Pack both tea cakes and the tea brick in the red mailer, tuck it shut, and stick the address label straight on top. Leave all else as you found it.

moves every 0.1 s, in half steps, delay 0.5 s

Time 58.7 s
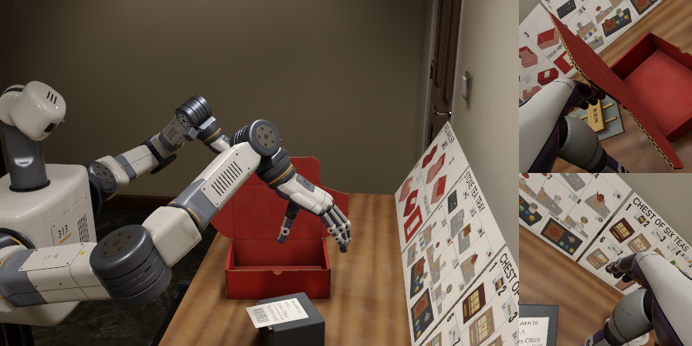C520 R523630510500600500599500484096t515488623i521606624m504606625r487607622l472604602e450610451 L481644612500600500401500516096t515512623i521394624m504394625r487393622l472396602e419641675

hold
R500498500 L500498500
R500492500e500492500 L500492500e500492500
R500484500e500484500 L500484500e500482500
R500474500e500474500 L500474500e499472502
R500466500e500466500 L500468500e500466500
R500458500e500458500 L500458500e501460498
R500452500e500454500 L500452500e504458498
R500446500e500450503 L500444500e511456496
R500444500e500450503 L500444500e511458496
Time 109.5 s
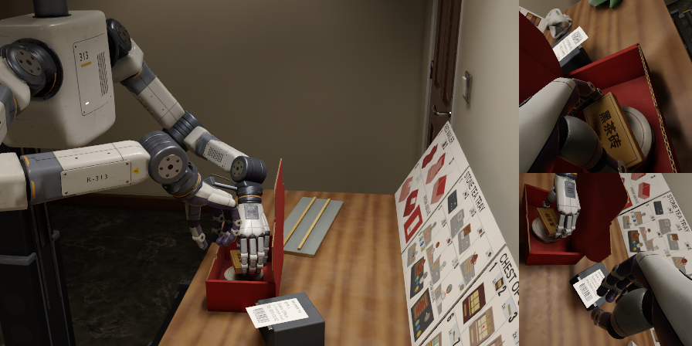C520 R474627507500600500570500572016t515531624i521562625m504562625r488563622l472565609e388575448 L486681580490599498481500598096t516511623i521400625m504399626r487399622l473408608e442622670

Lt500491502i500506501m500502500r500502500l500499500
Lt500501499i500499500m500499500r500499500
Lt500504498i500497500m500497500r500497500l500497499
Lt500504497i500496500m500495499r500495500l500496498
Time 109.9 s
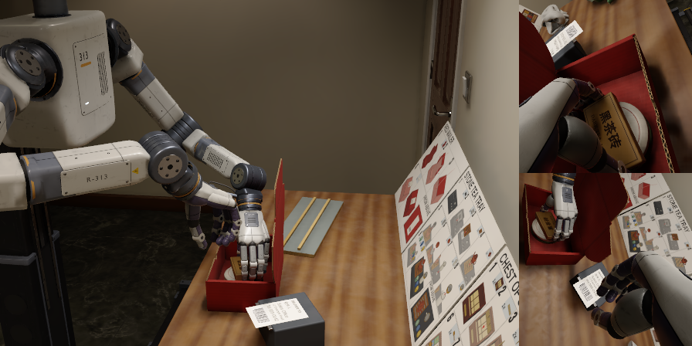C520 R474627507500600500570500572016t515531624i521562625m504562625r488563622l472565609e388575448 L486683580490599498481500598096t516511623i521400625m504399626r487399622l473408608e441623669

Lt500507496i500489496m500492498r500491498l500489494
Lt500503499i500492497m500493498l500488493
Lt501500501i500496498l499488494
Ll499493496
Ll499497498
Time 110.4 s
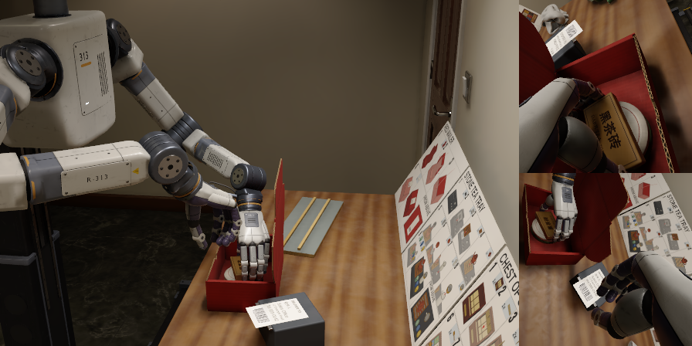C520 R474627507500600500570500572016t515531624i521562625m504562625r488563622l472565609e388575448 L486684580490599498481500598096t516513622i521398624m504398626r487398622l473407608e441623669

L498496499t499499500l499497498
L498468499
L500436500
L502406501
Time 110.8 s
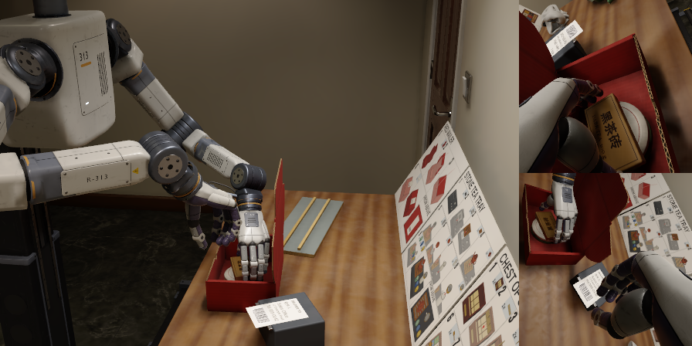C520 R474627507500600500570500572016t515531624i521562625m504562625r488563622l472565609e388575448 L486684580490599498481500598096t516518620i521389622m504390624r487389620l473397603e441623669

L500402500
L500432500
L500472500
hold
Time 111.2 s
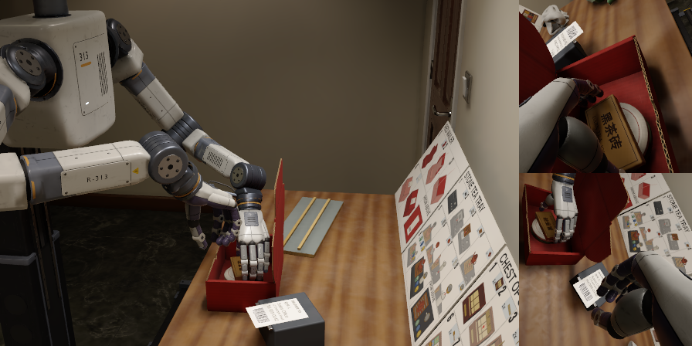C520 R474627507500600500570500572016t515531624i521562625m504562625r488563622l472565609e388575448 L486682580490599498481500598096t516516621i521390622m504389623r487389620l472392600e441623670

hold
R508496506501488496500t500493500i500506500m500507500r500506500l500507500 L499484514498508496500t500496502i500506503m500507502r500507502l500507504
R515490514500476490500t500485500i500515500m500513500r500510500l499515500 L498464532496518489500t499488504i500512504m500513502r500513502l500511507
R524484521501460483500m500514500r500510500l500512500 L498440552492530481500i500512503m500512501
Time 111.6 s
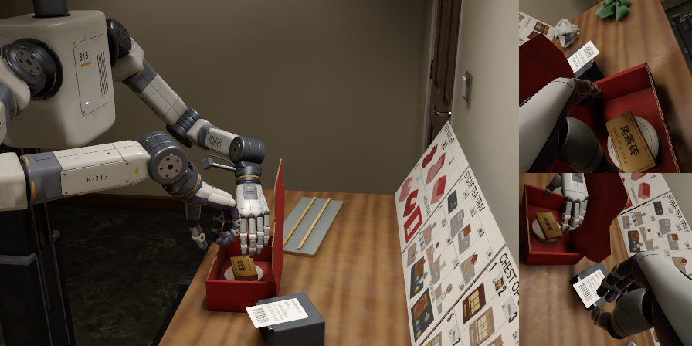C520 R474627507500600500570500572016t515531624i521562625m504562625r488563622l472565609e388575448 L486665580490600498481500598096t516516621i521390622m504389623r487389620l472391599e445619673

R530480526500452477500r500509500l500508500 L497428563489536479500t500491502i500509501m500513500r500513500
R532480527500446477500r500506500 L498420572488540476500i500512500m500512500r500512500l501503501
R534480528500446477500 L498420572490542477500i500512500m500512500r500512500l501507503
R534480528501444476500 L498418572490542477500t500490500i500511500m500512500r500512500
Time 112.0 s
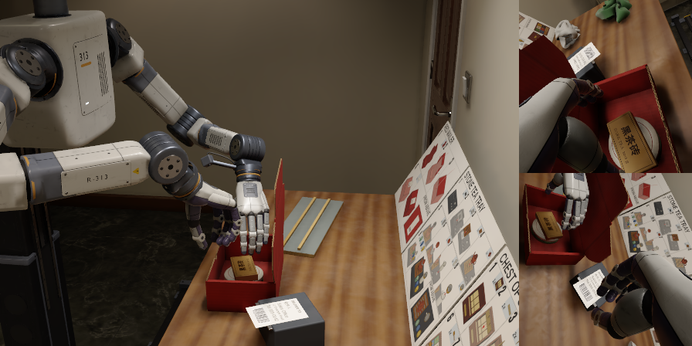C520 R475627508502600500566499575023t515528624i521566625m504566625r487566622l472569609e390576448 L486662582492600498484501599096t516515622i521392623m504393625r487393621l472395602e445617677

R535480527501444476500 L498418572490542477500t500490500i500511500m500511500r500510500l500512502
R533478526501444476500 L498420572490542477500t500490499i500505500m500505500r500505500l500510501
R533478526500444477500 L503422571488542476500t500491499i500505500m500503500r500503500l500505500
R532476524500446477500 L513426568488542476500t500491500l500504500
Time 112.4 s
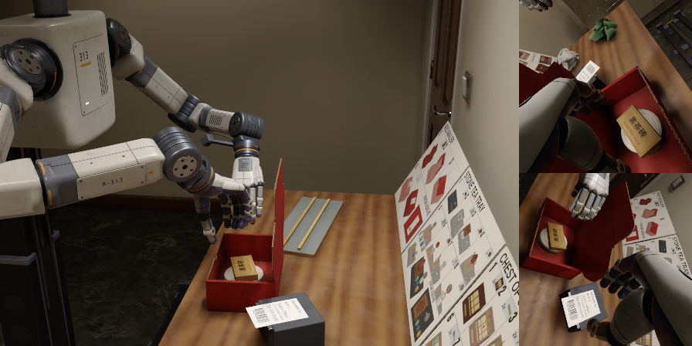C520 R481624512514599502543492590045t515517624i521577625m504577625r487577622l472579610e394580450 L486650592504600492506507600081t515503625i521406626m504408625r488408621l472403606e444611687

R533474523500446477500 L530430563490540477500i500507499m500504500
R533472520500446477500 L552434558490540477500i500501500m500501500
R531470519501444476500 L570438554490540477500t500492499i500504500m500502500
R529468518501446476500 L581442550490542477500t500499500i500498500m500499500
